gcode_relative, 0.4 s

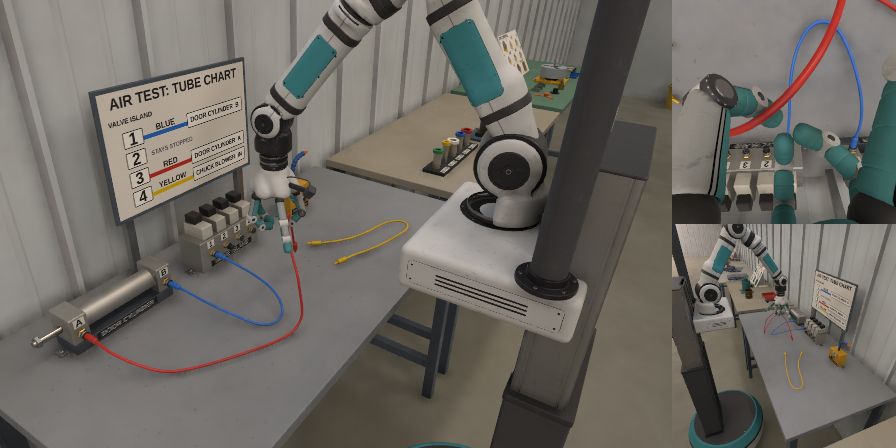R 518 91 201, 0 0 -100, 85 52 0, 15, tips 0 -16 132, 113 -37 129, 9 13 132, -9 12 131, -113 -37 129. Base. Camera -104 882 771, 44 -75 -49, -85 -52 3

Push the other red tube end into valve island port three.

G91 G1 X1.0 Y0.9 Z1.1 A0.0 B0.0 C0.0 S14.5
M100 (thumb) 0.0 0.1 1.1
M100 (index) -0.2 0.5 0.0
M100 (middle) 0.2 -0.4 0.9
M100 (ring) -0.5 0.3 1.5
M100 (little) -1.2 -0.4 -0.3
